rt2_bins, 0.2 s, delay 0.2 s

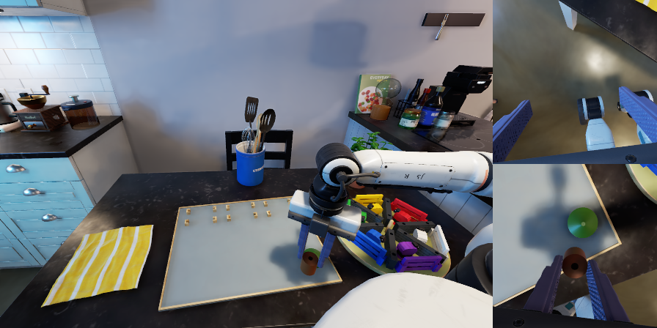R 254 -375 90, 0 0 -100, -94 -34 0, 36. L 396 194 200, 0 0 -100, 0 -100 0, 128. Base. Head -42 31. Camera 137 -60 526, 64 -57 -51, -67 -74 0

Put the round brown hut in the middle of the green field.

0 118 96 136 128 128 128 195 128 128 128 128 128 128 0 128 128 128 128 128
